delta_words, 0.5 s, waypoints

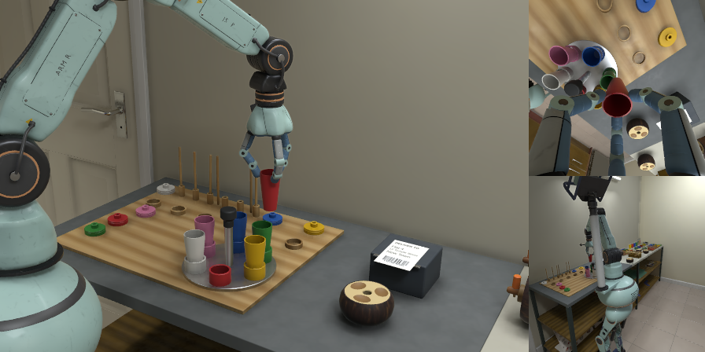R 14 465 1275, 1 100 1, 98 -1 -18, 39, tips 0 -26 146, 24 14 146, -25 14 146. Base. Camera 683, 0 35 94, 100 -1 0

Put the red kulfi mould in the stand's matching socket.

R left 70 up 30 near 80 ccw 1 tipleft 1 close 15t500510496i487492494m513492494 B499500500
